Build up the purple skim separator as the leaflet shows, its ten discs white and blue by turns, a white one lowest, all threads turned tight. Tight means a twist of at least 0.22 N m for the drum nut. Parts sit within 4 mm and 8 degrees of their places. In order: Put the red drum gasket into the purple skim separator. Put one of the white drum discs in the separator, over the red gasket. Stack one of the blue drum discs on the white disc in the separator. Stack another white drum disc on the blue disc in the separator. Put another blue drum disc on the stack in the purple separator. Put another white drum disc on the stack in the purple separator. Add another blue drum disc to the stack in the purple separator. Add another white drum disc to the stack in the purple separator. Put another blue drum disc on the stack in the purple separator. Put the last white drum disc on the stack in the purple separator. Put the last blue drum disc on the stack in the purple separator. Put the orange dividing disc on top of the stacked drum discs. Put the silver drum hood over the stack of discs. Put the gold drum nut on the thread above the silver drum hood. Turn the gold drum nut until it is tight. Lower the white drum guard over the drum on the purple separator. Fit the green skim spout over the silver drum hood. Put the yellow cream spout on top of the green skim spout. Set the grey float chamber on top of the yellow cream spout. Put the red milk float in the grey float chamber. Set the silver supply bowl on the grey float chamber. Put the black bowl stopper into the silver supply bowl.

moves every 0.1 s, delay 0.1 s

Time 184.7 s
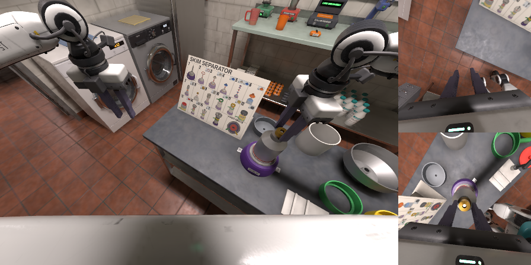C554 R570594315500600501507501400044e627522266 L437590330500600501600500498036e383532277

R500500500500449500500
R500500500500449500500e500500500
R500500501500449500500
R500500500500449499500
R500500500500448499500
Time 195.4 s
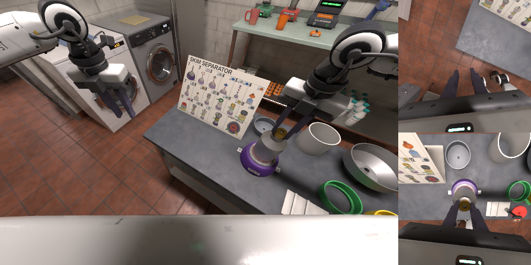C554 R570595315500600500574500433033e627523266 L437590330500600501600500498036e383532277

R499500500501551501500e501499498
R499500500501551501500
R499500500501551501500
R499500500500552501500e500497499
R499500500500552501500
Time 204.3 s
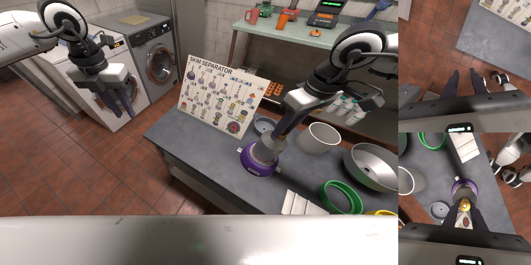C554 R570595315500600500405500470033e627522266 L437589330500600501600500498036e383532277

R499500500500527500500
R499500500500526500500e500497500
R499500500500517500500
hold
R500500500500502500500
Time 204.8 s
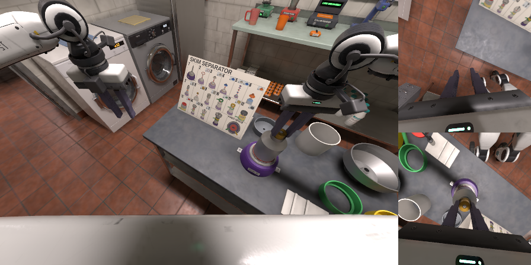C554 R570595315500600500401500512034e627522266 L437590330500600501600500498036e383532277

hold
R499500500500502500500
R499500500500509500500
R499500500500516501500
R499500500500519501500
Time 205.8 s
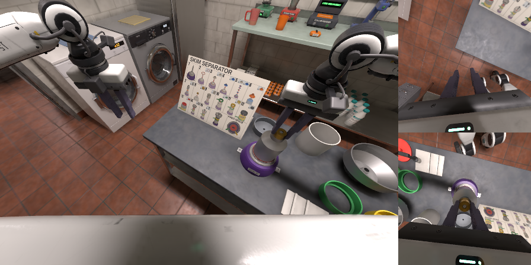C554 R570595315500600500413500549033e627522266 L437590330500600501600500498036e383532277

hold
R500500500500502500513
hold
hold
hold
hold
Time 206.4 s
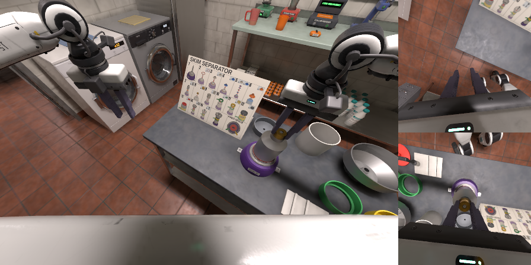C554 R570595315500600500416500554036e627522266 L437590330500600501600500498036e383532277

hold
hold
hold
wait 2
R500494500
R500487500
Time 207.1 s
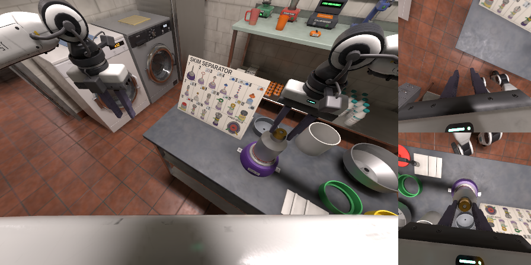C554 R570595315500600500417500555046e627522266 L437590330500600501600500498036e383532277

R501480501e500491497
R505477502500502500500e501491495
R515487504500506500500e505499491
R527500507500509500540e508506488
R538508511500512500540e509508486
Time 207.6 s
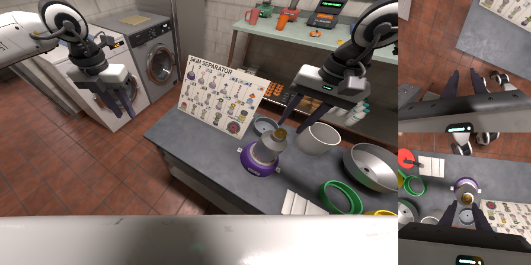C554 R574586316500600501419500559046e628519264 L437590330500600501600500498036e384532277

R544512512500515500540e509509485
R546514513500516500540
R547515513500516500540
R547516513500515499540
R546517513500515499534
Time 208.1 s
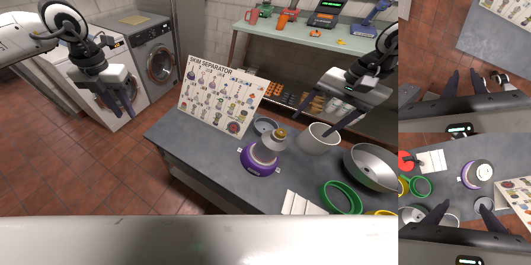C554 R597593322499600500438499579094e633524256 L437590330500600501600500498036e383532277

R545517513500516499500
R546517513500516499500
R546518514501516499500
R545518513501516499500e497500508
R543517512500515500500e495500512
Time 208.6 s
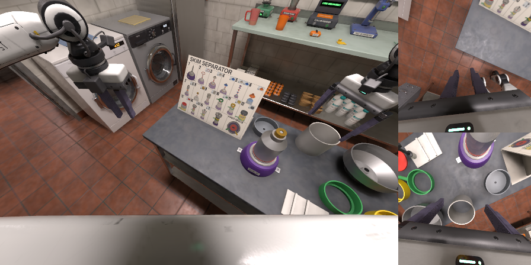C554 R626604330500600500468500595128e633528256 L437590330500600501600500498036e383532277

R538517512501513500500
R526521508501509499500
R513521505500504499500
R505516502500501499500
R501509501
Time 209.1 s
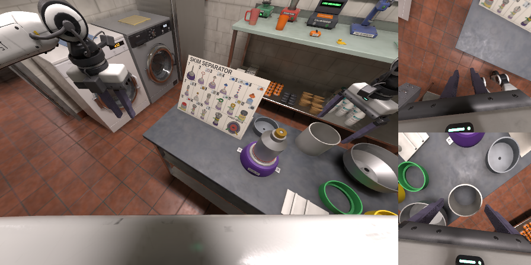C554 R641614335500600499485501599128e631531262 L437590330500600501600500498036e383532277

R500504499
hold
hold
hold
R499504501
R499510501
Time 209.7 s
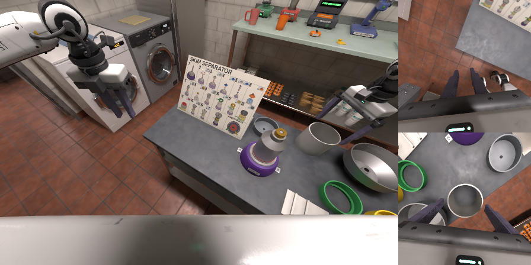C554 R641616335500600500485500599128e630531262 L437590330500600501600500498036e383532277

R499517501
R499522500
R499521500
R500516500
R500510500
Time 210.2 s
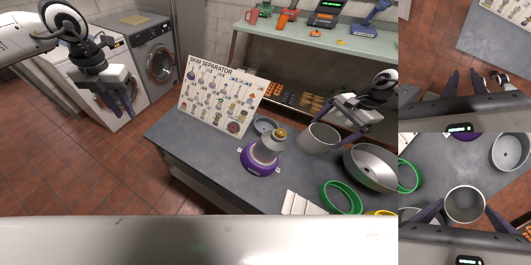C554 R640624335500600500485500599128e629534265 L437590330500600501600500498036e383532277

R500505500500500500487
R500503500
hold
R500501500
hold
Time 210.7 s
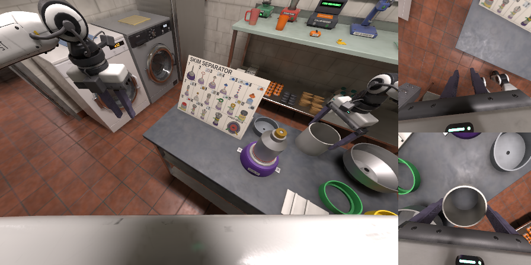C554 R640628335500600500485500599123e629536266 L437590330500600501600500498036e383532277

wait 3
R500495500
R500487500
R498472500
R494459498
R488453497
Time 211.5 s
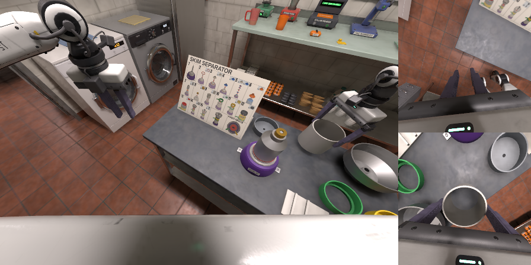C554 R639620335500600500485500599123e630534264 L437590330500600501600500498036e383532277

R483454495
R477456493e504486487
R472458492e503487489
R470460491e502490491
R469461491e500489495
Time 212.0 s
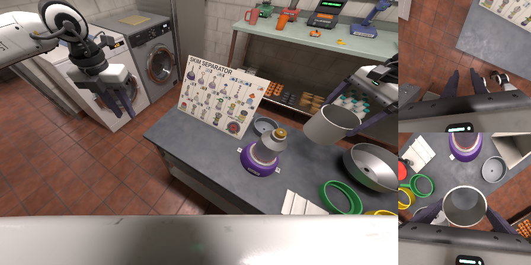C554 R628595331501600500485500599123e633526257 L437590330500600501600500498036e383532277

R468461492
R467462491
R464465490
R462468489
R459473488
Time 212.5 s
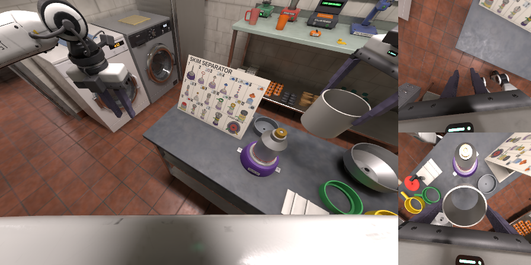C554 R611576327501600500485500599123e632520256 L437589330500600501600500498036e383532277

R456478488
R453484487500500501500e493487508
R452490486e492486509
R453495486e491488511
R456499488e490490512
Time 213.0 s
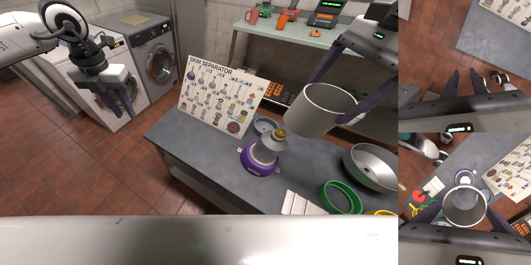C554 R584565318501600500485500599123e629514259 L437590330500600501600500498036e383532277

R466504491
R478509494
R490509497
R498507500
hold
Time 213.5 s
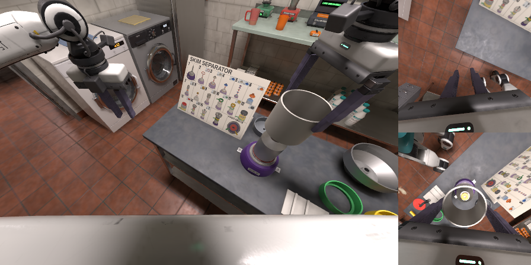C554 R571568315500600500485500599123e625511264 L437590330500600501600500498036e383532277

R500501500
hold
hold
R500506500
R500515500
R500529501
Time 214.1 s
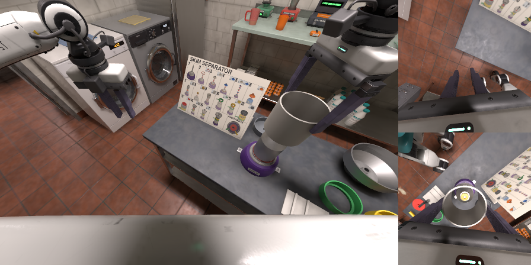C554 R571570315500600500485500599123e625512264 L437590330500600501600500498036e383532277

R499541501
R499547500
R500548500e502513503
R500547500e501513504
R500544500e500513505
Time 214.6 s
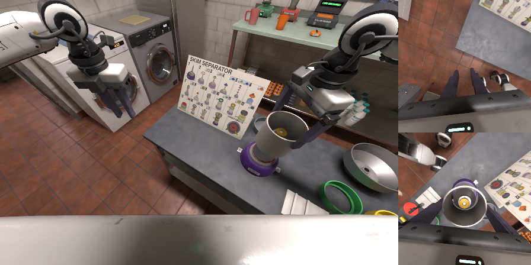C554 R570592315500600500485500599123e627519266 L437590330500600501600500498036e383532277

R500535499e499511505
R500524500e499508504
R500517500e499506503
R500513500e499503502
R500510500
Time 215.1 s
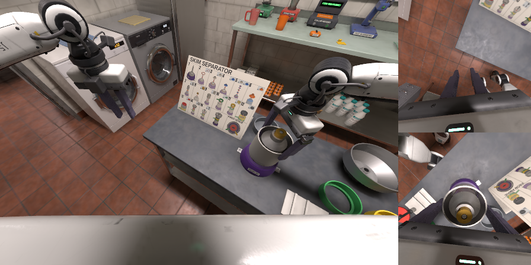C554 R570610315500600500485500599123e626525268 L437590330500600501600500498036e383532277

R500506500
hold
hold
R500501500500500500510
hold
hold
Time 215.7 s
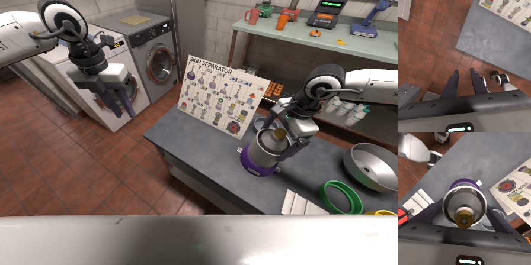C554 R570613315500600500485500599123e626525269 L437590330500600501600500498036e383532277

hold
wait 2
R500499500
R500494500
R500486500
R500474500500502500500
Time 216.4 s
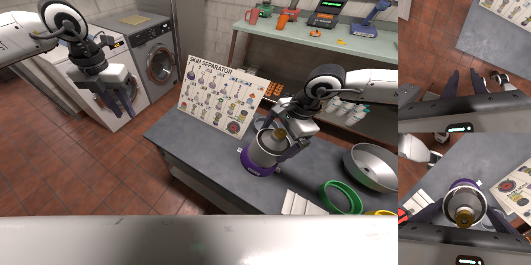C554 R570612315500600500485500599128e626525269 L437590330500600501600500498036e383532277

R500465500500504500500
R500462500500509500500
R500463500500513500500
R500467500500513500500
R500473500500510500500
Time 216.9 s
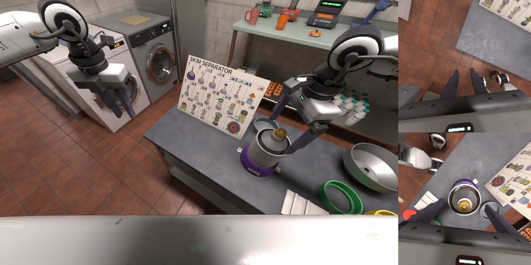C554 R570594315500600500498500600128e627520266 L437590330500600501600500498036e383532277

R500483500499507500500e498490499
R500492501499504500500
R500497501
hold
hold
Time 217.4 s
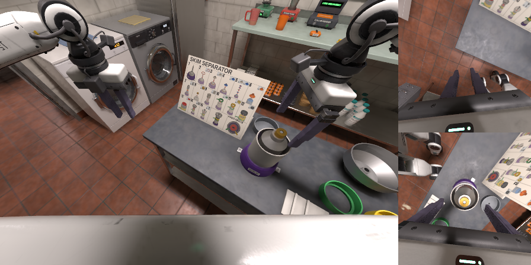C554 R570586315500600500510500600128e626516265 L437590330500600501600500498036e383532277

hold
B500500496
B500500485
B500500470
R502501499 L502500500 B500500455
B500500444
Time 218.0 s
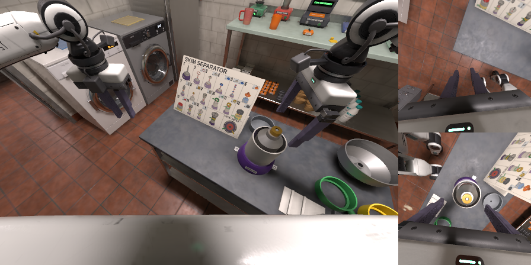C554 R570586315500600500510500600128e627516265 L437590330500600501600500498036e384532277

B500500436
L500500501 B500500433
B500500433
B500500437
B500500445
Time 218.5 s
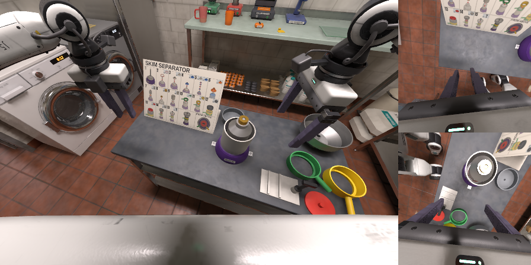C554 R571586315500600500510500600128e628516261 L437590330500600501600500498036e385532281

B500500456
B500500470
L499500499 B500500486
R498499501 L498500499
hold
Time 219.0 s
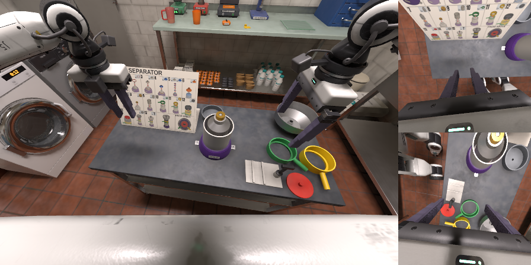C554 R570586315499600500510500600128e626516265 L437590330499600500600501498036e383532278

R500500500 L500500500
hold
hold
hold
R500500500500486500500
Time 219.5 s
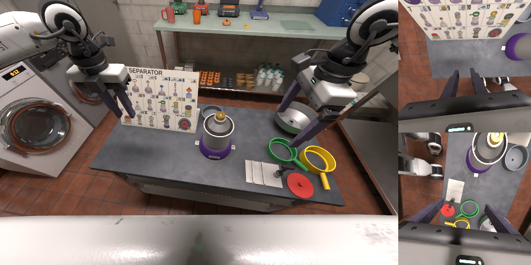C554 R570586315500600500510500600128e626516265 L437590330500600501600500498036e383532277

R500500500500472500500
R500500500500462500500
R500500500500455500500
R500500500500452500500e500500500
R500500500500451500500
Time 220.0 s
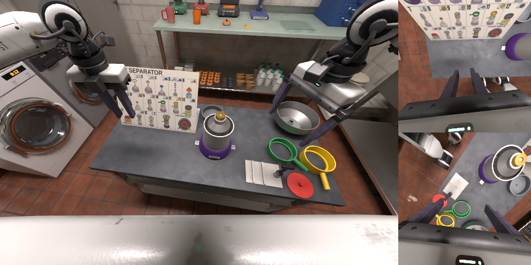C554 R570586315500600499456500590128e627518265 L437590330500600501600500498036e383532277

R500500500500451500500
R500500500500452501500
R500500501500452501500
R500500500500451500500e500500500
R500500500500451500500
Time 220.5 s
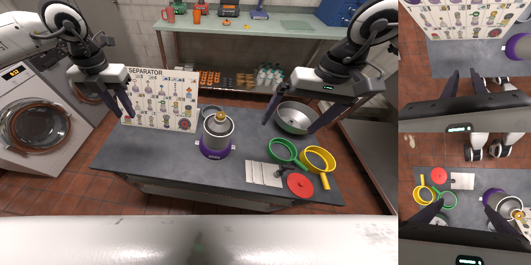C554 R570586315499600499404500526128e627519266 L437590330500600501600500498036e383532277

R500499500501452500500
R500500500500452500500
R500500500500452500500e500501501
R500501500500452500500
R500500500500451501500
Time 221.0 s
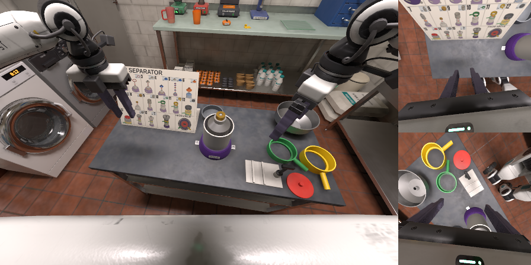C554 R570586315500600500428500431128e627520266 L437590330500600501600500498036e383532277

R500500500500451500500
R500500500500452500500e500500500
R500500500500452500500
R500500500500451500500
R500500500500451500500
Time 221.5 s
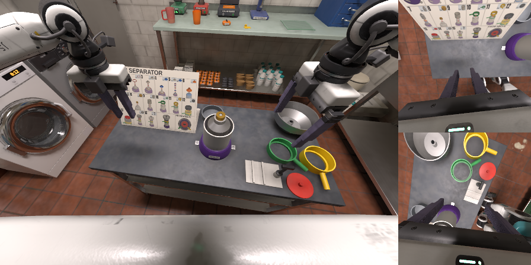C554 R570586315500600500513500401128e627522266 L437590330500600501600500498036e383532277

R500500500500454500500e500501500
R500500500500468500500
R500500500500483500500
R504500502500491500500
R510501503501493500500
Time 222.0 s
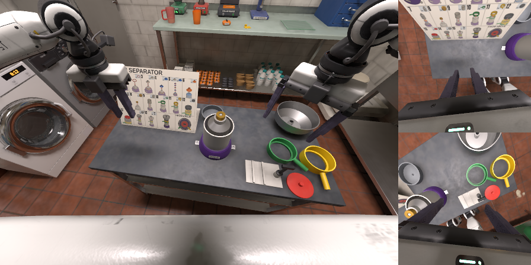C554 R570586315500600500572500431128e627523266 L437590330500600501600500498036e383532277

R517504505502491499500
R523509508503488499500
R525516509503485499500
R524522508504484499500
R521527507504484498500
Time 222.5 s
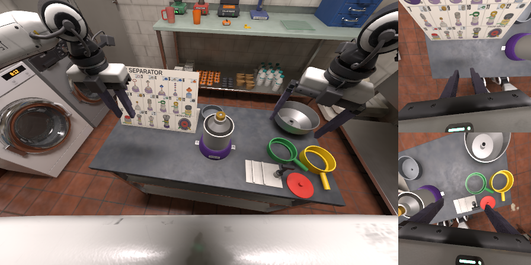C554 R579588318500600503585502447128e631526261 L437590330500600501600500498036e383532277

R519531506504483498500
R518532506504483498500
R518531506504484499500
R518531506504484499500e504506489
R518533506504484498500e503505492
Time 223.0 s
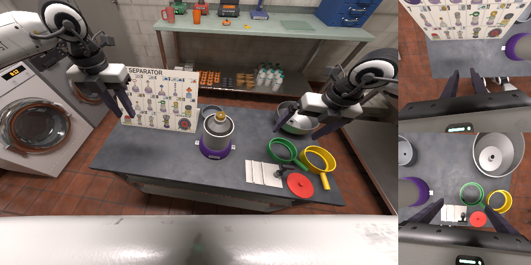C554 R591606322500599511598502480128e634532254 L437590330500600501600500498036e383532277

R516537507504485498500
R514542505503487499500
R510539503502491500500
R504531502501496500500
R501519501
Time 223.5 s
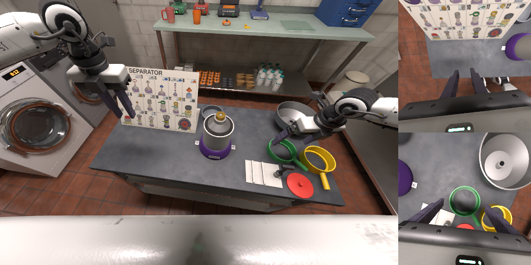C554 R599626325499599516600500504128e635537252 L437590330500600501600500498036e383532277

R500509500
R500503500501500500500
hold
hold
R500504500
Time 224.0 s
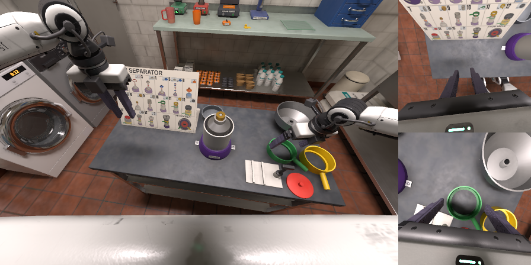C554 R600633325498598518600500507128e635538253 L437590330500600501600500498036e383532277

R500510500
R500516501
R499520501500500499500
R500520500
R500515500
